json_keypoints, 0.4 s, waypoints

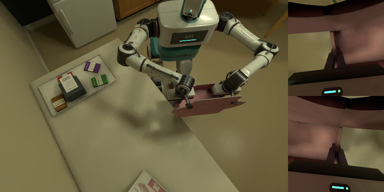R 491 -123 898, 0 1 -100, -1 -100 -1, 9. L 493 107 899, -1 0 -100, -1 -100 0, 9. Base. Camera 792 -354 1808, -38 6 -92, 13 99 1
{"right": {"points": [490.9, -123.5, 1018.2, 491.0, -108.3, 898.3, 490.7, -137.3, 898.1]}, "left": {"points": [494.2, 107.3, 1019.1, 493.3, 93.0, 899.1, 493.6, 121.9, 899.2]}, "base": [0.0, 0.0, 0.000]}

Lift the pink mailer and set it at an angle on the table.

{"right": {"points": [490.7, -122.0, 1018.2, 490.7, -112.5, 898.1, 490.5, -132.5, 898.2]}, "left": {"points": [493.8, 107.7, 1019.6, 493.4, 97.6, 899.6, 493.5, 117.6, 899.6]}, "base": [-9.7, 0.8, -0.223]}
